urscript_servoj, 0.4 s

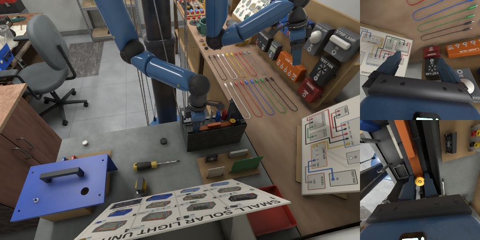R joints -41 14 79 0 -94 136, 416 74 126, 0 0 -100, 100 -10 0, 24. L joints 60 0 131 0 -108 0, 271 549 316, 19 32 -93, -87 50 0, 94. Torso joints 845. Base. Camera 861 -78 726, -63 12 -76, 20 98 -1
servoj([-0.7102, 0.2475, 1.3864, 0.0022, -1.6377, 2.3767]) # right
rq_move(189) # right
servoj([1.0535, -0.0074, 2.2805, 0.0039, -1.8886, -0.0063]) # left
rq_move(0) # left
set_torso([0.845])
set_base([0.000, 0.000, 0.0000])

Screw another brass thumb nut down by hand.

servoj([-0.7103, 0.2447, 1.3922, 0.0010, -1.6333, 2.3756]) # right
rq_move(148) # right
set_base([0.000, 0.000, -0.0001])
